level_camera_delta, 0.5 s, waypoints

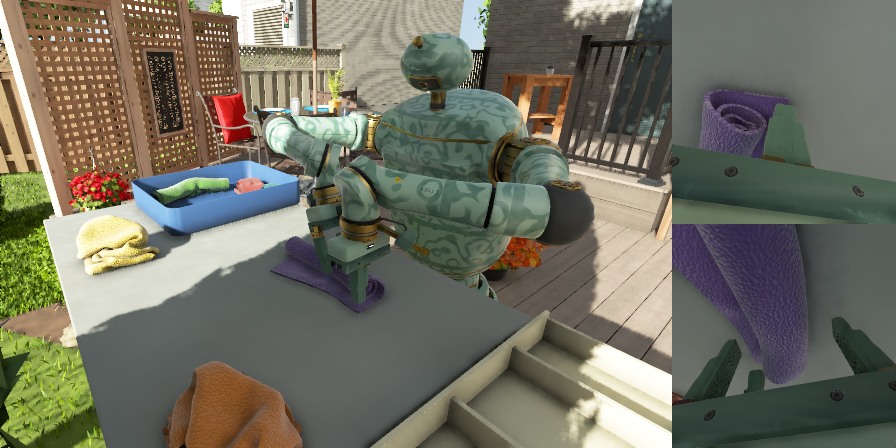R 22 382 710, 23 93 -30, 72 5 70, 93. L 44 394 599, 0 100 0, -73 0 -68, 0. Base. Camera 1232, 0 39 92, 100 -1 0

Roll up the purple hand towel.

R461471530511498521481 L504465517493506508544 B500500500
